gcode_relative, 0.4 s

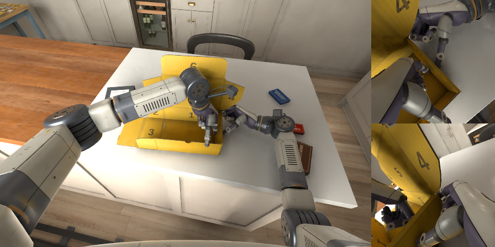R 556 -133 56, -22 93 -28, 96 26 12, 59, tips 15 -5 125, 15 95 127, 6 44 66, -10 42 59, -21 41 54. L 473 -93 68, -59 -8 -80, -76 39 52, 70, tips 15 11 123, 13 -105 123, 6 -43 74, -10 -39 65, -22 -39 59. Base. Head 0 52. Camera 125 0 592, 62 0 -79, 0 -100 0

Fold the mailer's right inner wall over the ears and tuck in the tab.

T1 G91 G1 X0.0 Y0.0 Z0.0 A0.0 B0.0 C0.0 S44.4
T2 G91 G1 X10.4 Y14.4 Z1.8 A1.5 B-1.8 C-22.5 S72.2
T2 M100 (index) 0.9 -0.8 0.0
T2 M100 (ring) 0.0 -1.0 0.4
T2 M100 (little) 0.8 1.0 0.8
